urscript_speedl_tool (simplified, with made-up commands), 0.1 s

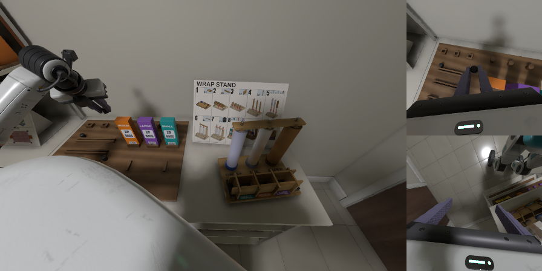R 474 214 -75, 0 100 0, -83 0 56, 128. L -410 318 473, -19 82 53, 94 1 33, 21. Base. Head 34 45. Camera 525, 0 71 71, 100 0 0

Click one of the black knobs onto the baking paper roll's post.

right: speedl(in_tool([0.000, 0.000, 0.000, 0.00, 0.00, 0.00]), a=5)
right: rq_move(0)
left: speedl(in_tool([-0.057, 0.213, -0.104, -0.23, -0.01, 0.34]), a=5)
left: rq_move(255)
set_base([0.000, 0.000, 0.00])
set_head([0.00, 0.00])
